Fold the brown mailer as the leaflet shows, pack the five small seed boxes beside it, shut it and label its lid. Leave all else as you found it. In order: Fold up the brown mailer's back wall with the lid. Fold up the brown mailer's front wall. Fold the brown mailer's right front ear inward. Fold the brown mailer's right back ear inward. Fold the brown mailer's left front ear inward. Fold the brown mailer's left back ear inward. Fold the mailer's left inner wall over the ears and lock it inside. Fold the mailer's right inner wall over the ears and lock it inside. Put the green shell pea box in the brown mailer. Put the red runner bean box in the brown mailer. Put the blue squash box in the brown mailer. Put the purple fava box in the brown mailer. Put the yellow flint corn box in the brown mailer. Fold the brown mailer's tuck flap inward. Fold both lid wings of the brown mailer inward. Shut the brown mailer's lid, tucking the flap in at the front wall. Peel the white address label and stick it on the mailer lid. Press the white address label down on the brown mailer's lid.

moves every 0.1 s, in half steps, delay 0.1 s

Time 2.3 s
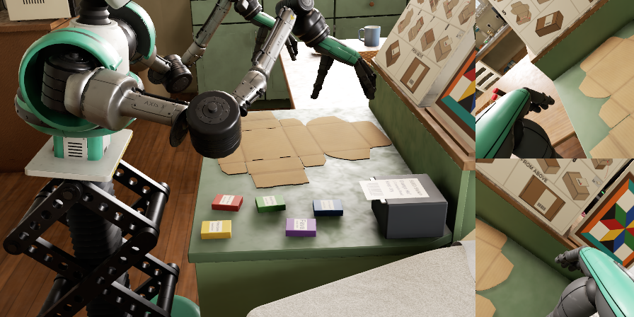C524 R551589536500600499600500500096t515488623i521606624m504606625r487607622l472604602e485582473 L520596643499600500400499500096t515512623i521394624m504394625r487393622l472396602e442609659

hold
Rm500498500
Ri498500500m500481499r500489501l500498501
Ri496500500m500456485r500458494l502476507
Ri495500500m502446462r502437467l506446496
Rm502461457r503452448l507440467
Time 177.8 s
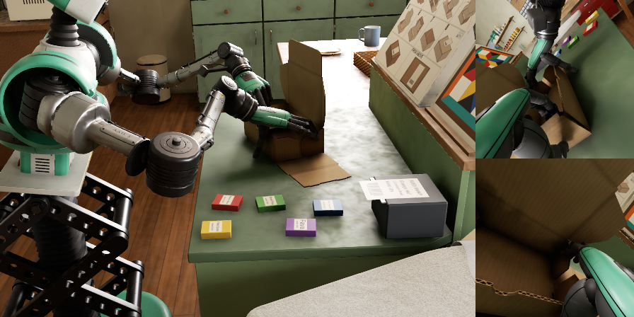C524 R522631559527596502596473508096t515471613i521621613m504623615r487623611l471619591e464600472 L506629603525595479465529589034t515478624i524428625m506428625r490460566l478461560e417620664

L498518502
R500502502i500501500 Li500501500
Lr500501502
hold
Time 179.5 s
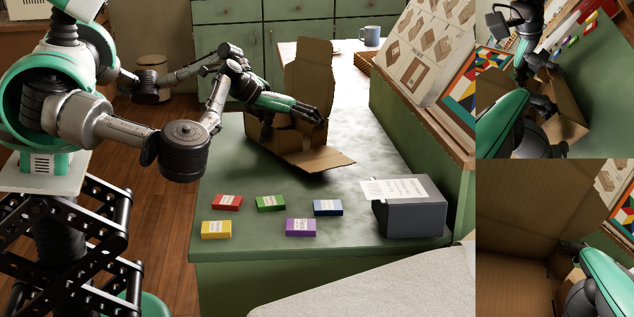C524 R526624562527596498596473492096t513472613i524620615m503624615r487623611l471619591e469598482 L506629603525595479465529589034t515478624i524428626m506429625r490461565l478461560e417620664

Rt503499499i495505497m502497500
R502508500i494505496 Lr499499504
R498514498t504501500
R498520498i493505497
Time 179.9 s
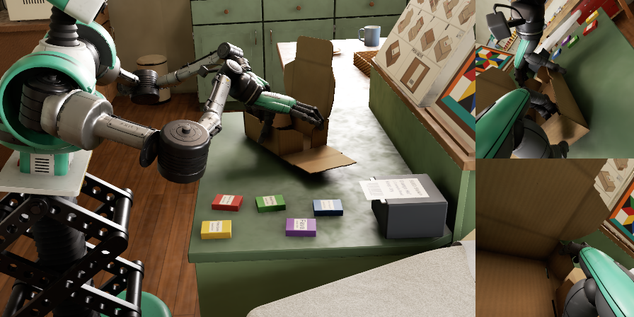C524 R526624562527596498596473492096t513469611i524620614m503624614r487623611l471619591e469598482 L506629603525595479465529589034t515478624i524428625m506429625r490460566l478461560e417620664

R496520499i493505497m502497501
R496520499498504498500t504502501i492505497m502496501e500502502
R496520499t504501501 Lr500501503
R496520499
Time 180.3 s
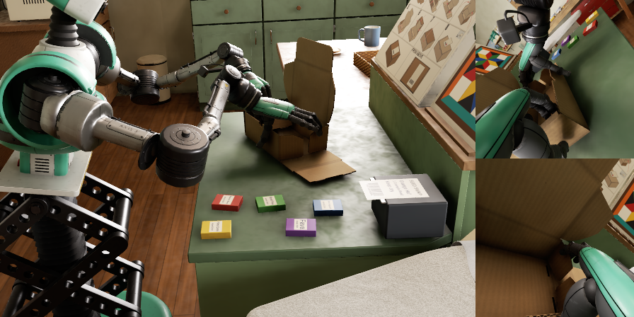C524 R525628562526596498596474492096t514470612i523622614m503624614r487623611l471619591e468599482 L506629603525595479465529589034t515478624i524428625m506429625r490459567l478461560e417620664

R496520501t504500500 Lr501501502
R498518500t504499500i492504497m503496502
Rt503499499 Lr501501501
Rt501498499 Lr500502501
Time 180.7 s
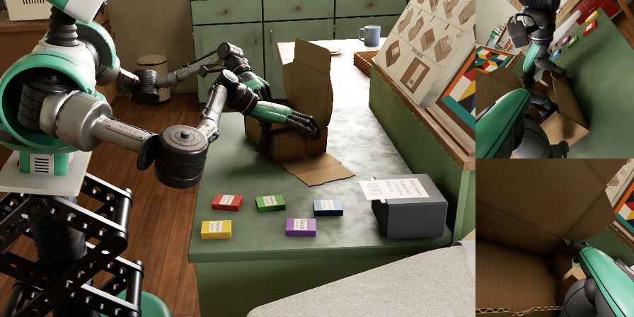C524 R523630562528596498596472492096t517470611i521624613m503624613r487623611l471619591e468600481 L506629603525595479465529589034t515478624i524428625m506428625r490459568l478461560e417620664

R504510499t500498499m504494503
Rt499498499i493502498 Lr500502500
Rt498499499m505493503 L500520502r500502500
Rt498499499i493501499 L500524502i499502500r500502500
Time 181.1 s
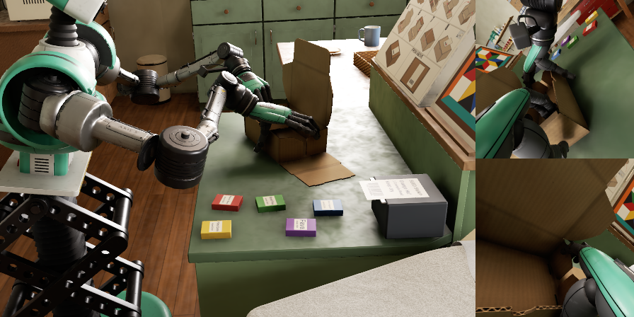C524 R524630562529596498595471492096t517467610i521624613m503625614r487623611l471619591e468601481 L506629603525595479465529589034t515478624i524428625m506428625r490460567l478461560e417620664

Rm505493503 L500526502r500502500
Rt499502502m505493503 L500530502r500502500
Rt500503503m505493503
Rt500504503m505492503 Li500501500
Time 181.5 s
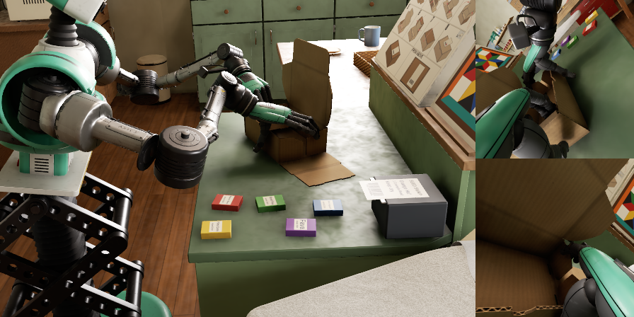C524 R524630562529596498595471492096t515467610i521623613m503624614r487623611l471619591e468600481 L506629603525594479466529589034t515478624i523429625m506428625r490460566l478461560e417620664

Ri493501499m506492503
Li501501500
Ri493501498
Rm506493502
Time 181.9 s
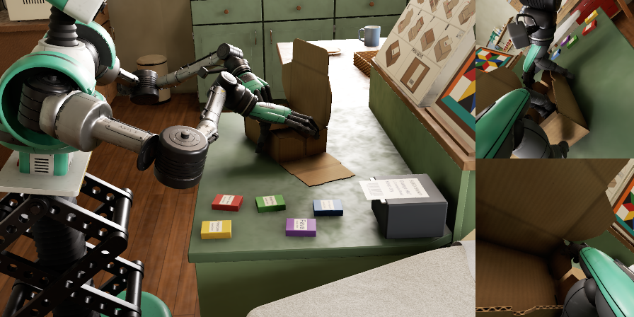C524 R524630562530595498595470492096t515471613i521622614m503623615r487623611l471619591e468601481 L506629603525594479466529589034t515478624i523428625m506428625r490460565l478461560e417620664

hold
hold
L498520504
Ri492502499 L498512504
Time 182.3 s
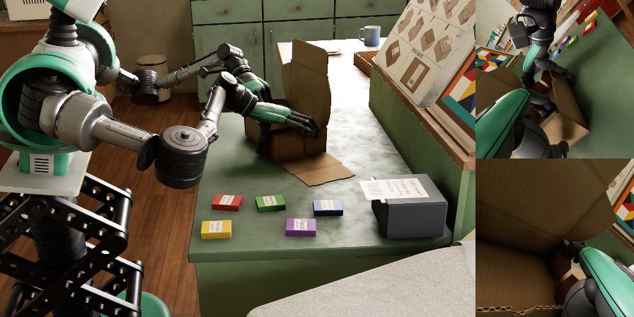C524 R524630562530595498595470492096t515471613i522622613m504622615r487623611l471619591e468601481 L506629603525594479466529589034t515478624i524428625m506428625r490460565l478461560e417620664

L499504504
Rm506495502 L500498502499500504500
Ri492502498 L502500500507500505500
L504504497517500508500i499501500
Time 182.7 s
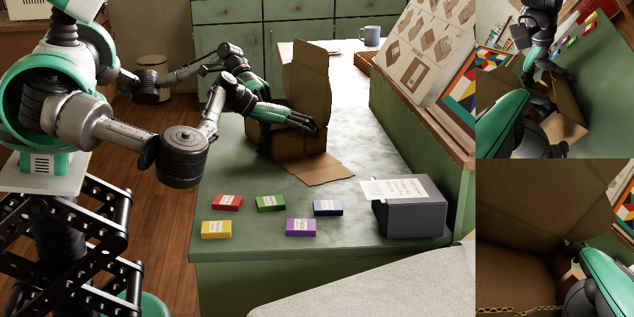C524 R524630562530595498595470492096t515471613i521622614m504622615r487623611l471619591e468601481 L506629603524595480465528590034t515478624i524428626m506428625r490461566l478461560e417620664

L505506495521500509500r500500501
L503508494521500509500
L502512496513500508500r500499501
Ri491502497m505495501 L502516498i500501500
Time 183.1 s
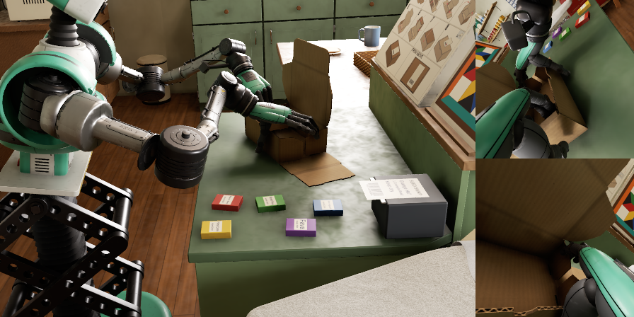C524 R524630562530595498595470492096t515471613i522622614m504622615r487623611l471619591e468600481 L506629603519598492464514592034t515478624i523428626m506428625r490462566l478461560e422617664

L502520500
Rm505496502 L502524500r500499502
L502528500i501500500r500499503
L500530500
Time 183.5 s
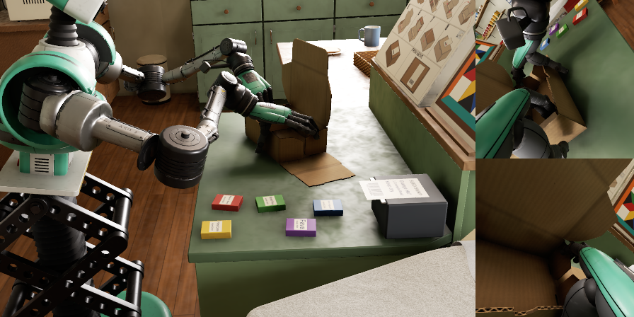C524 R524630562529596498595471492096t515471613i522622613m504622614r487623611l471619591e468600481 L506630603518598494464512593034t515478624i523429626m506428625r490461563l478461560e423616663

L500528500
hold
L500526500r500500506
Ri491502499
hold
L500522500r500499507
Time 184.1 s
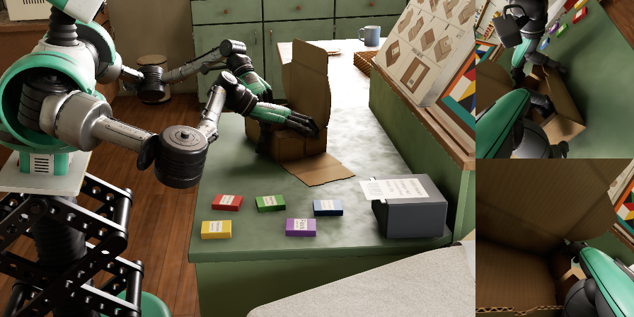C524 R524630562529596498595471492096t515471613i521622613m504623615r487623611l471619591e468601481 L506630603519598494464512593034t515478624i524429626m506428625r490460562l478461560e422617663

Ri490501498m505496501 L500518500
L502514500r500499508
L502510498t500498501i500502500m500502500r499500505
L502510498501500504500t500497500i499503500r499500502
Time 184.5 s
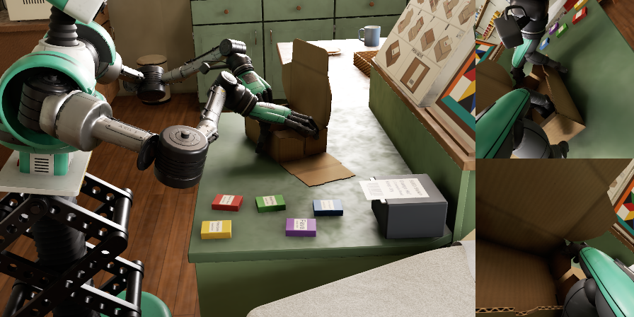C524 R523630562529596498595471492096t515471613i521623614m504623615r487623611l471619591e468601481 L506630603519598494464512593034t515478624i524429626m506428625r491460564l478461560e422617663

L502512498503500504500t501487497i499508498m500507498r500500498l501499498
L502512500505500505500t502475492i498514496m500513495r500500497l501500497
Rm506496502 L502510500t502475491i499513496m499513495r500500497l501500497
L500508500503500504500t503473488i498516495m499513495r500499497l501500498
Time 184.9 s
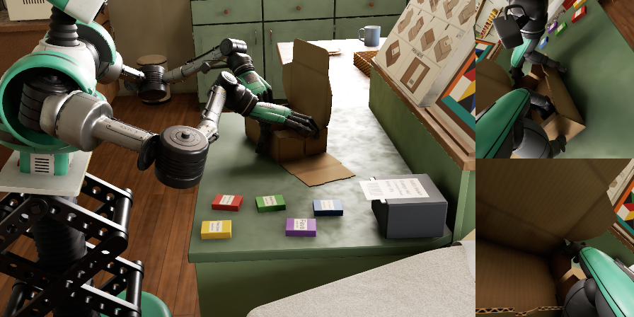C524 R524630562529596498595471492096t515471613i521623613m504623614r487623611l471619591e468601481 L506630603518598497464510593015t516466622i523436624m506436623r490460562l479461558e423616663

L500508502503500504500t503471486i498515494m499512495l501499498
L500508502503500504500t504468484i498516494m500513495r500499498l500500498
Rm506495502 L502508502503500504500t504468484i498515495r500499498l500500498
L502506500504498502500t504468484m500510496l500500498
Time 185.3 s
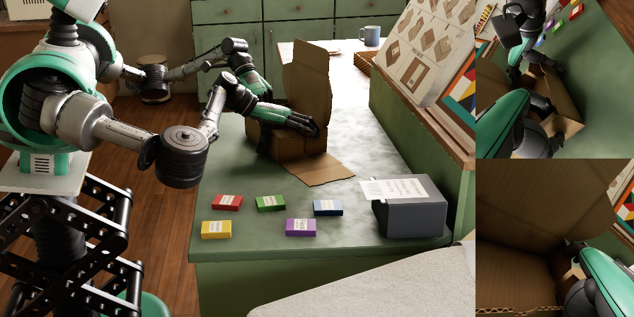C524 R524630562529596498595471492096t515471613i521623613m504623615r487623611l471619591e468601481 L506630603516599500464506593004t516463621i523443622m506443621r490457559l479460555e425615663

L502506500502498502500i498514495m499511496r500500498l500499498
L500506500502500502500l500499498
L500506500504500502500t503471485r500500498
Lt502475488i498512495m499510496l500499499
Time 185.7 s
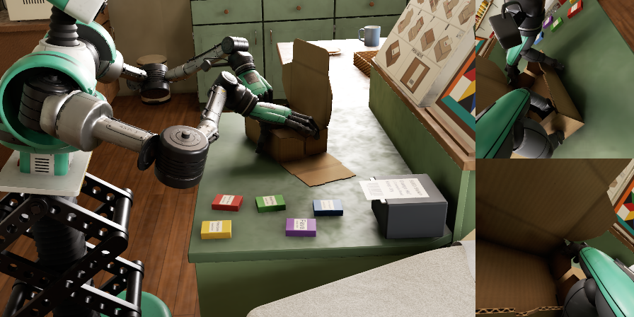C524 R524630562529596498595471492096t515471613i521623613m504623615r487623611l471619591e468601481 L506630603515599502464503593003t516461622i523443624m506443623r490456557l478460552e426615662

Ri491500499 Lt502478490i498511496m499508497
L500508502500500502500t502480492i498509497m499506498
Lt503471485i497514495m499511495
Lt504469483i497515494m500512495
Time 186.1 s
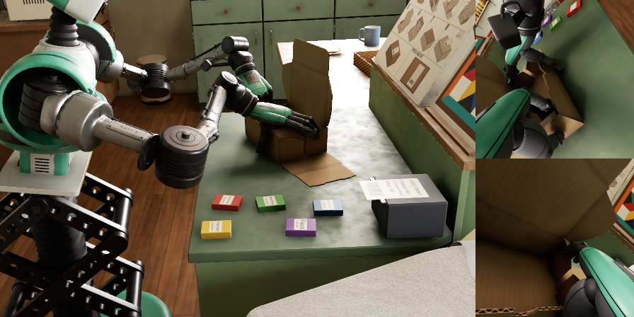C524 R524630562529596498595471492096t515471613i521622614m504623615r487623611l471619591e468601481 L506630603514599503464502593004t516462622i523443624m506443623r490456556l478459551e426614662

Lt504466482i497518493m500515494
hold
hold
L502508502
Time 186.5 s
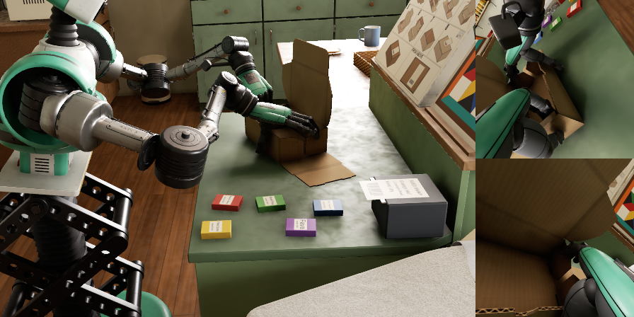C524 R524630562529596498595471492096t515471613i521622614m504623615r487623611l471619591e468601481 L506630603514599503464502593003t516461623i521443625m507443623r490456556l478459551e426614662

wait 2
Ri490500498 Lt503473486i500515494m498512495
Lt502480491i500511496m499508497l500499499
L502512502t501484494i500508497m499506498
L502516502t500487495i499506498m500504499
L502520502t500490496i499505498m500503499
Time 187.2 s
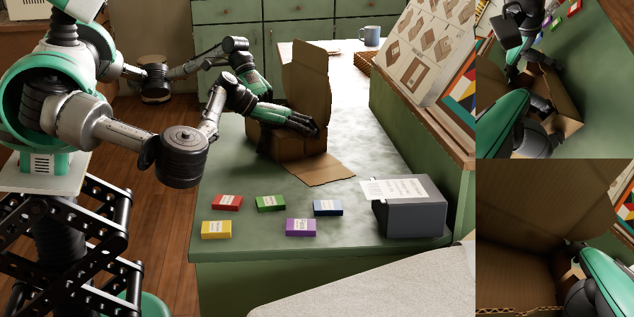C524 R524630562529596498595471492096t515471613i521622613m504623615r487623611l471619591e468601481 L506630603514599503464502593004t516462623i523443625m506443624r490456556l478458550e426614662

Ri490500499 L502524502t500491497i499504499m500502500
Rm506496501 L502526502t500493498
L502530502i500504499m500502500
L502532502t501494499m500503499
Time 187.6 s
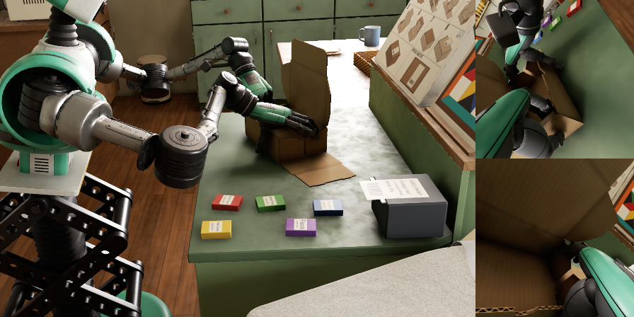C524 R524630562529596498595471492096t515471613i521622613m504622615r487623611l471619591e468601481 L506630603515599503464503593005t515463623i523442625m506442624r490456555l478458550e426615662

Ri490500499 L500534502t501494499m500502499l501500501
Li499503499
L499534504t500494498
Rm506497501
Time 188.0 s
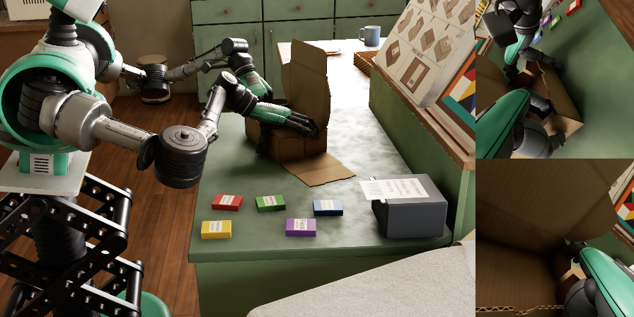C524 R524630562529596498595471492096t515471613i521622613m504622615r487623611l471619591e468601481 L506631603516599503464503593006t516464624i524443625m506443624r490456554l478458551e425615662

hold
Ri490500500
hold
hold
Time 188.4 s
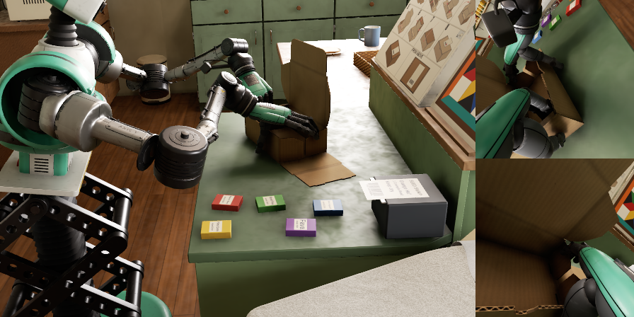C524 R523630562529596498595471492096t515471613i521622614m504623615r487623611l471619591e468601481 L506631603516599504464502593006t516464623i523443625m506443624r490456554l478458551e425615662

Lt500497499i500501500m500501500r500500501
Ri490500498 Lt500501500i500501500m500501500r500500501
Li500499500m500499500r500500501
Lt500501500i500498500m500498500r500500501
Lt500502500i500497500m500497500r500500501
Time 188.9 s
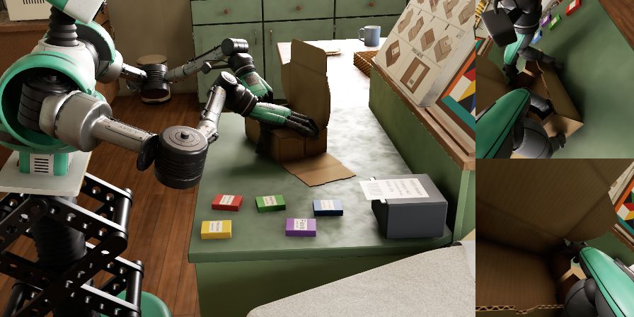C524 R523630562529596498595471492096t515471613i521622614m504623615r487623611l471619591e467601481 L506631603516599504464502593008t516466624i523443625m506443624r490457554l478458551e426615662

Lt500502500i500497500m500497500
Lt500504500i500496500m500496500
Lt500502500
hold
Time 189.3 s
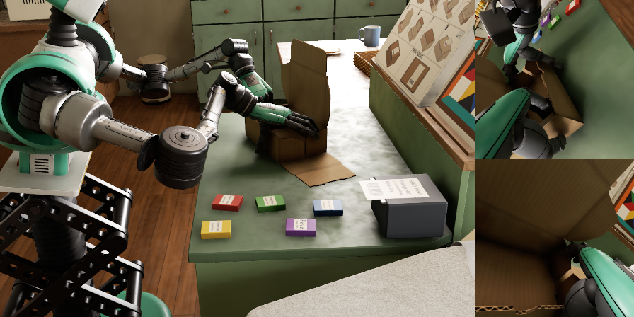C524 R524630562529596498595471492096t515471613i521622614m504623615r487623611l471619591e468601481 L506631603516599504464502593014t515468624i523439625m506439624r490457554l478458551e426615662

hold
Rm507497502 L497528506t500503500i500497500m500497500r500500504l501502502
L497524506i500496501m500496501r500502510l500501503
Rm507497501 L497518506t500505501i500495501m500495501r499502513l501502506
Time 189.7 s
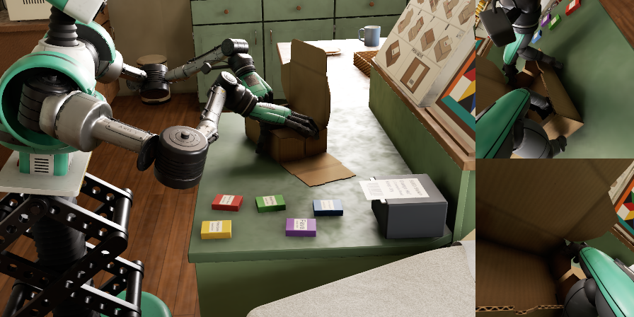C524 R524630562529596498595471492096t515471613i521622614m504623615r487623611l471619591e468601481 L506631603516599504464502593018t515470624i523436625m506437624r490457554l478458551e426615662

L499516504l500501504
L502514500t500505500i500496499m500496500r499500510
L504512499t500503500i500497500m500497500r500500510l500500502
Rm506498501 L504506499t500504500i500496500m500496500r500499510
